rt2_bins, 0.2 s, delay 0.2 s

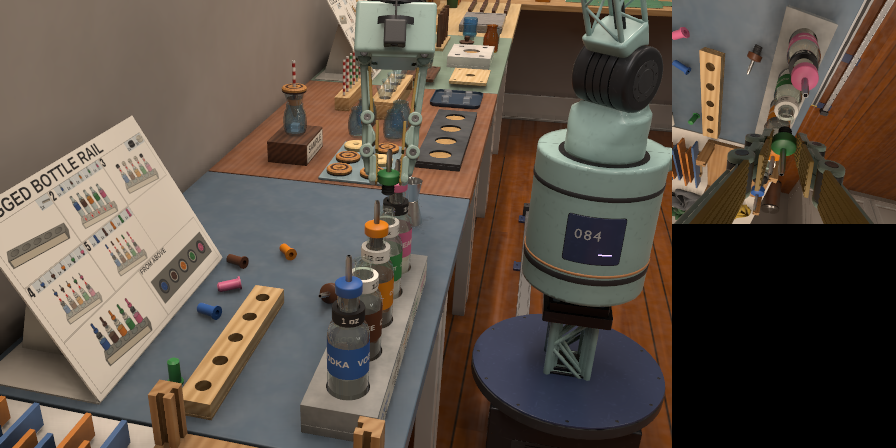R 695 -365 254, 51 8 -85, -17 98 -1, 32. Base. Camera 1703 -175 665, -87 -23 -44, -26 97 0

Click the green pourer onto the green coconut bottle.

0 128 128 128 128 128 128 225 128 128 128
